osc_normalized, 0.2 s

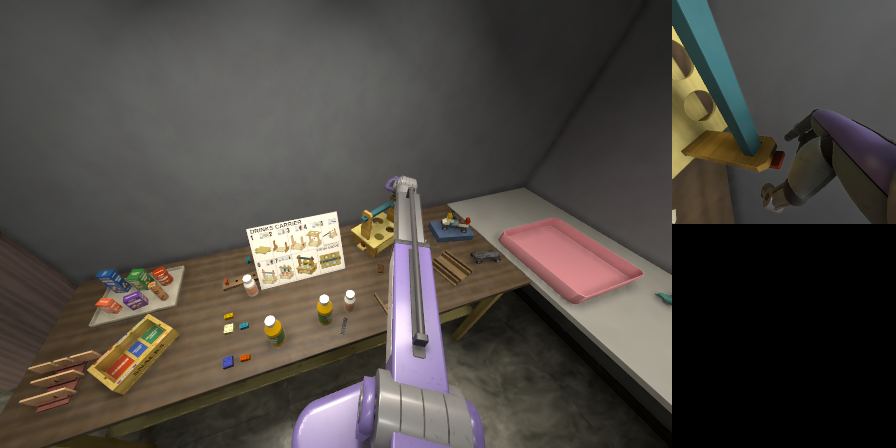R 811 -428 264, 26 -64 -73, 93 36 2, 42, tips 15 6 122, 15 92 122, 7 36 86, -8 31 78, -18 32 69. Base. Camera 36 144 897, 70 -23 -67, -31 -95 0

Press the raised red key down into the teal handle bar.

[-0.003, -0.006, -0.011, 0.170, 0.055, 0.000, 0.01, 0.000, 0.000, 0.000, 0.000, -0.008, 0.002, 0.000, 0.000, 0.000, 0.000, 0.000, 0.000, 0.000, 0.001, 0.008, 0.000, 0.000, 0.000]
